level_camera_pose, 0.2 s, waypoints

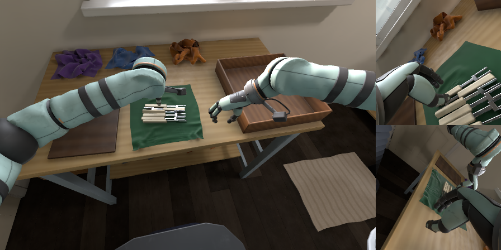R 126 416 288, -3 100 1, -100 -3 8, 30, tips 12 18 105, 17 60 105, 4 61 105. L -80 440 387, 0 100 0, 18 0 -98, 24, tips 13 -21 104, 18 -57 105, 3 -58 105. Base. Camera 488, 4 84 54, 100 -5 0
R531604322497600501400497508030t500500500i500500500m500500500 L480610347500600500518500402024t500500500i500500500m500500500 B500500500

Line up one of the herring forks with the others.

L480611347500600500514500401021t500499500i500501500m500501500
